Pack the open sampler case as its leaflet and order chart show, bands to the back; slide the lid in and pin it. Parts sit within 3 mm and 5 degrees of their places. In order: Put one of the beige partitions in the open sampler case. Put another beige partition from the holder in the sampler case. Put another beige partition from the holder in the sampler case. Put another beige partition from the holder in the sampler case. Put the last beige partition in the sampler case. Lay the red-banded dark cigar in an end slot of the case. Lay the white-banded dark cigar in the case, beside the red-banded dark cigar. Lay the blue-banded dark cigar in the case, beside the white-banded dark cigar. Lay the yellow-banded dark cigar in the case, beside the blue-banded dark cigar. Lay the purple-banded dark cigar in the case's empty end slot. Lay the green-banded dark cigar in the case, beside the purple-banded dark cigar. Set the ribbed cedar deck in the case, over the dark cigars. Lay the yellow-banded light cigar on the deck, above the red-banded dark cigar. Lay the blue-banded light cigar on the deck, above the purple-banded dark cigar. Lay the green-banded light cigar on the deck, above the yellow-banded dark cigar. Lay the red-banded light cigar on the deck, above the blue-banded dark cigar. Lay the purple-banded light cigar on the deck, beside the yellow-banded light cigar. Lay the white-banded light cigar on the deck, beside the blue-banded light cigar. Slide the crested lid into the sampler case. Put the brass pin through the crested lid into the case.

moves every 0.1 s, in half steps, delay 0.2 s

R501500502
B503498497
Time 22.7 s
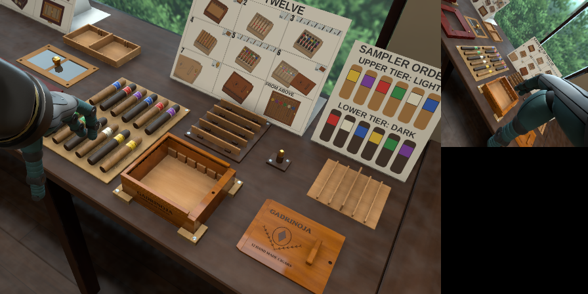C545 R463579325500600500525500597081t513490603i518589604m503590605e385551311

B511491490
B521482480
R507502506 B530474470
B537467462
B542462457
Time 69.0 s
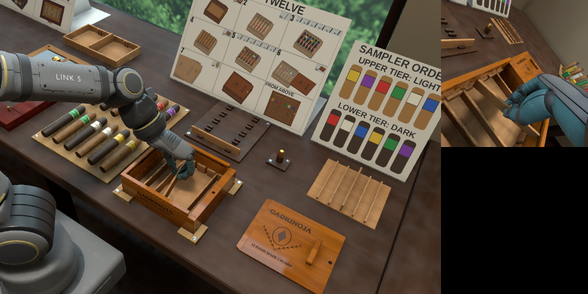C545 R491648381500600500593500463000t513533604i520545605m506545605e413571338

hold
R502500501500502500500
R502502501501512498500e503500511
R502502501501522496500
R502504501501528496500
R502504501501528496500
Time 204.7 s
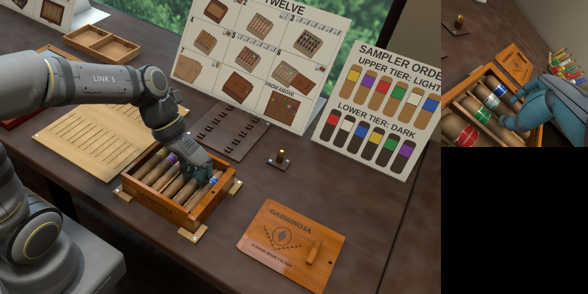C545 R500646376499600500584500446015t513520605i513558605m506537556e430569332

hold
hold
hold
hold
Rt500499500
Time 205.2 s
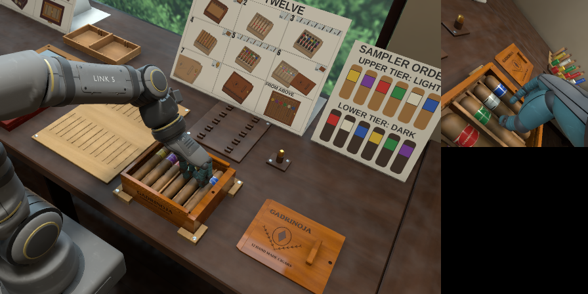C545 R500646376499600500584500446015t513520604i513558605m506537556e430569332

hold
hold
hold
hold
hold
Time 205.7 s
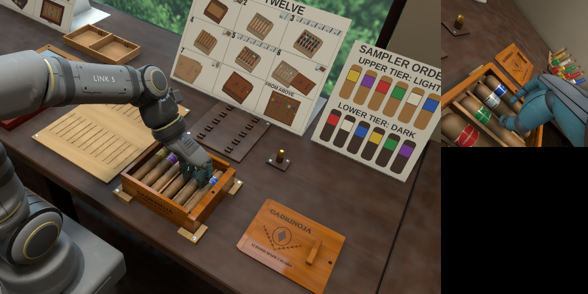C545 R500646376499600500584500446015t513520604i513558605m506537556e430569332

hold
hold
hold
hold
hold
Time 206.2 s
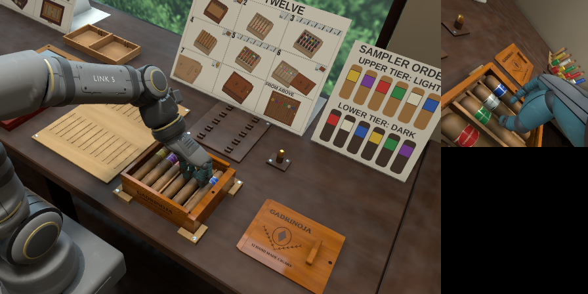C545 R500646376499600500584500446015t513520604i513558605m506537556e430569332

hold
hold
hold
hold
hold
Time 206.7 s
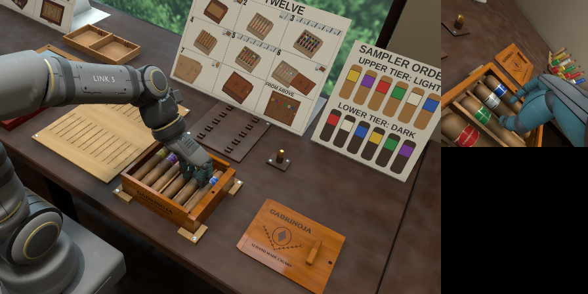C545 R500646376499600500584500446015t513520604i513558605m506537556e430569332

hold
hold
hold
hold
R511474497
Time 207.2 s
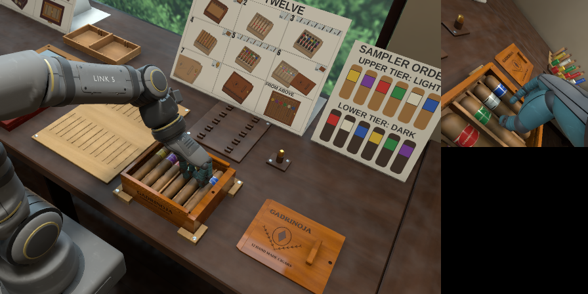C545 R500646376499600500584500446015t513520604i513558605m506537556e430569332

R526450489500498500500
R559442471t500500501m500500502
R588450455500496500500t500501500m500500504
R601464448501494498500t500501500m499500505
R594474451
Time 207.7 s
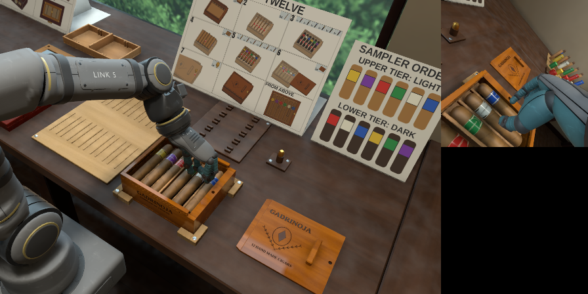C545 R503640374499600500584500446016t513519604i513558605m506537557e430569331

R565484465
R535492481m500500501
Rm500500501
hold
hold
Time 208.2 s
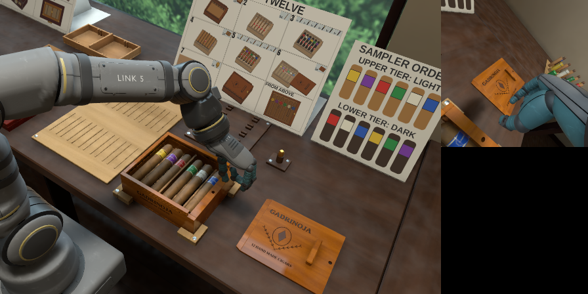C545 R519635366500600500586500449015t513520605i513558605m505537561e433569334

hold
hold
R501500502
hold
R499500504
hold
R499500502
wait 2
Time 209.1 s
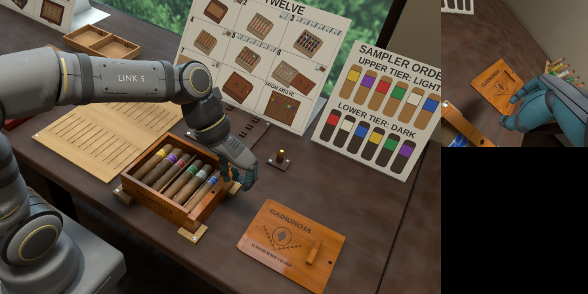C545 R520635366500600500586500449015t513520605i513558605m505536562e433569334

Rt500499500i500502500m500500501
Rt500492502i500510502m500501509
Rt500482502i502518502m499512530
Rt500475499i504522500m498531539
Rt500477497i505518498m500548532
Ri505513497m501537515
Rm502523502
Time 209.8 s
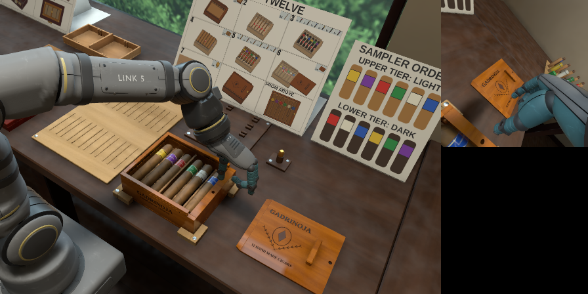C545 R520635366500600500586500449045t513504607i515576607m504546591e433569334

Rm501512499
hold
hold
hold
hold
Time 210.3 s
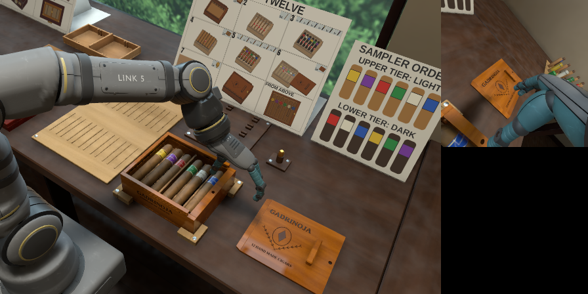C545 R520635366500600500586500449081t513489603i520589604m505589605e433569334

R529506486t500508501i500493501m500496500
R557514471t500514501i500487501m500490500
R585526458t500515501i500486501m500488500
R600534450t500513500i500488500m500488500
R608540446t500513500i500489500m500488500
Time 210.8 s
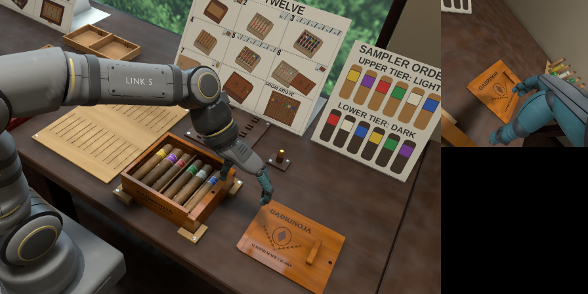C545 R525636363500600500586500449069t513499604i520579605m505583605e434569336

R611542443t500513500i500489500m500488500
R613544444t500513500i500488500m500488500
R610546445t500511500i500488500m500488500
R598546450t500503500i500494500m500489500
R581542459t500503500i500496500m500495500
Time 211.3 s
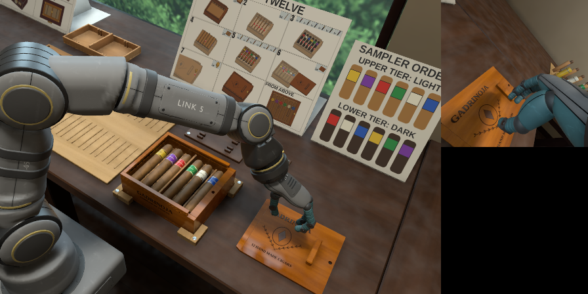C545 R547644353499600500586501449032t513518605i520561606m505565605e448572347

R552530474t500499500m501500500
R527516487t500505499i500496499m500499499
Rt500502500i500499500m500498500
Rt500503500i500499500m500498500
Rt500505498i500498499m500497499
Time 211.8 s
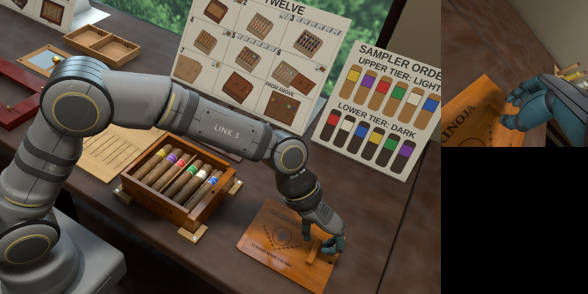C545 R559651346500600500586500449020t513523604i520554605m505558605e461578352

R500500500t500501500i500500499m500499500
Rt500499500i500501500
hold
hold
R502514501
R502530499499500502500
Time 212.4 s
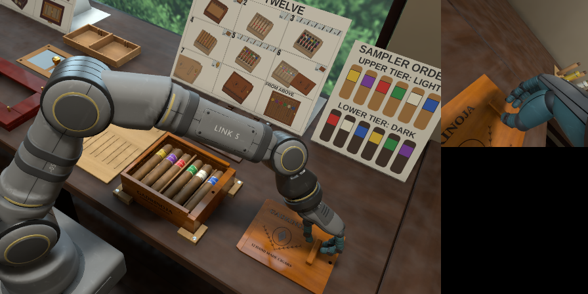C545 R560651346500600500586500449018t513524604i520555605m505555605e462578352

R502538499
R502534501t500502500i500498500m500498500
R502522501t500504500i500496500m500495500
R500510500500498500500i500496500
Rt500503500i500495500m500495500
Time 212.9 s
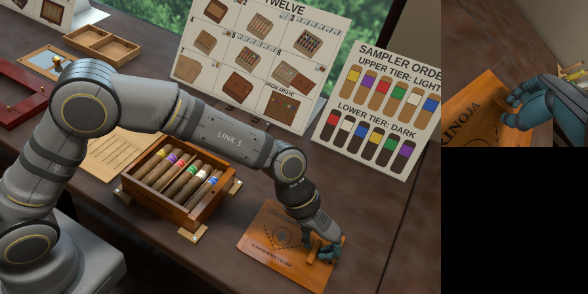C545 R560657346499600500586501449017t513525604i520554605m505554605e464579353

R500500500t500503500i500495500m500495500
Rt500498500i500497500m500499500
Rt500503499i500499499m500499499
Rt501508497i499498498m500498498
Rt501512496i499497498m500496498
R496484501t501510497
